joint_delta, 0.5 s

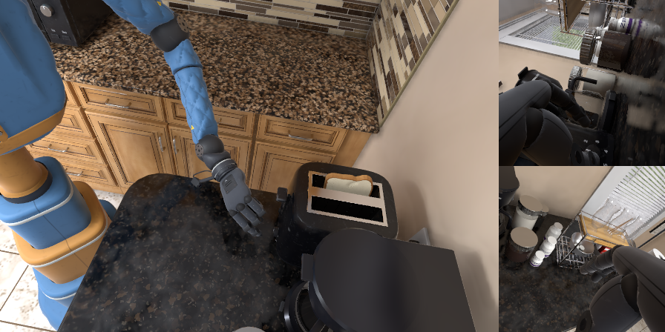R joints 103 10 -90 108 -114 93 -82, 429 42 417, 0 0 -100, 100 0 0, 96, tips 17 -13 122, 29 106 123, 6 107 125, -18 107 121. L joints 2 44 -34 74 -105 -27 116, 505 433 57, 72 37 -58, -69 50 -53, 19, tips 16 -22 124, 26 -71 125, 6 -44 75, -13 -41 66. Torso joints 642. Camera 723 180 700, -45 41 -79, 58 81 8

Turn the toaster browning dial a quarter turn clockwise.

R500500500501500500500500 L582497426390431476620499t500499500i500501500m500500500r500500500
